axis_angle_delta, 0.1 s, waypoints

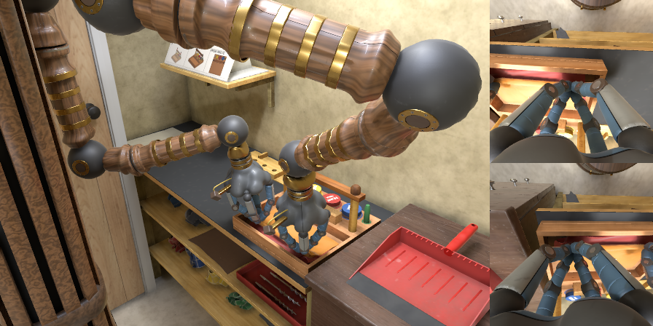R 449 -280 855, 17 8 -98, 67 72 18, 2, tips 0 -10 180, 12 -3 181, 2 12 184, -9 4 180. L 450 -93 852, 18 -9 -98, -71 68 -19, 2, tips 0 11 177, 9 1 181, 2 -10 178, -9 -3 178. Base. Camera -171 -857 1531, 54 71 -46, 78 -63 -5

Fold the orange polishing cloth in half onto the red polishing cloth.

right position: -0.6 0.0 0.2; rotation: 0.01 0.98 0.21 2.2; gripper: 0.0; thumb: 0.0 2.0 -1.3; index: -3.1 0.3 -2.0; middle: -0.2 -3.7 -2.4; ring: 3.0 -0.4 -2.1
left position: -0.7 -0.1 0.2; rotation: -0.04 0.98 0.21 2.4; gripper: 0.0; thumb: 0.0 -1.8 -1.1; index: -3.3 -0.2 -2.5; middle: -0.2 2.7 -1.9; ring: 2.9 0.3 -2.1
base: 0.0 0.0 0.0
